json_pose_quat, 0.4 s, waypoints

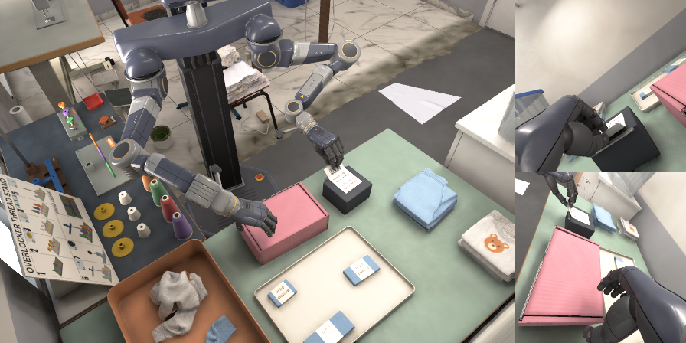R 626 -68 142, 0 0 -100, 29 96 0, 62, tips 15 8 124, 21 84 125, 4 85 125, -12 87 122, -27 87 109. L 491 267 103, 62 16 -77, -74 -18 -64, 0, tips 15 -41 124, 21 -53 125, 4 -52 126, -13 -50 122, -27 -49 109. Base. Camera 1212 -219 1077, -63 19 -76, 38 92 -8
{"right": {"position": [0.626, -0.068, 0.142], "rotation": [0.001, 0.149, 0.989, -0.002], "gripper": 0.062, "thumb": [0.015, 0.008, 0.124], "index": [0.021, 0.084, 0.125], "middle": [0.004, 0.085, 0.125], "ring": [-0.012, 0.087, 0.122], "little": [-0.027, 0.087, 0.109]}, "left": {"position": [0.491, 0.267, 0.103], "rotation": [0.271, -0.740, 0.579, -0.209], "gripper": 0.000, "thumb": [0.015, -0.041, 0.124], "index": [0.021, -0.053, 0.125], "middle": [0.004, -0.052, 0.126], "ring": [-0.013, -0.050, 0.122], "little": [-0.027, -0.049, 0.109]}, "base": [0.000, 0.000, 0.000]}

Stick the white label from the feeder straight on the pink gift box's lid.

{"right": {"gripper": 0.030, "thumb": [0.015, 0.023, 0.124], "index": [0.021, 0.067, 0.125], "middle": [0.004, 0.066, 0.125], "ring": [-0.012, 0.067, 0.122], "little": [-0.027, 0.069, 0.109]}, "left": {"position": [0.512, 0.272, 0.155], "rotation": [0.269, -0.741, 0.579, -0.209], "thumb": [0.016, -0.048, 0.122], "index": [0.021, -0.051, 0.124], "middle": [0.004, -0.048, 0.124], "ring": [-0.012, -0.047, 0.122]}}
